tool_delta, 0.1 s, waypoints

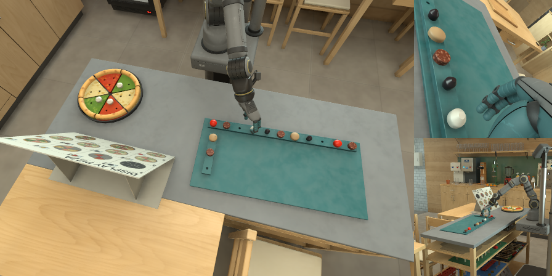R 150 698 380, 0 100 0, 44 0 -90, 40, tips 13 13 105, 17 66 105, 4 66 105. Base. Camera 763, -1 91 42, 100 1 0

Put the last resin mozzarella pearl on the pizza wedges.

R515515504500500501499t500500500i501499501m500500500 B500499500
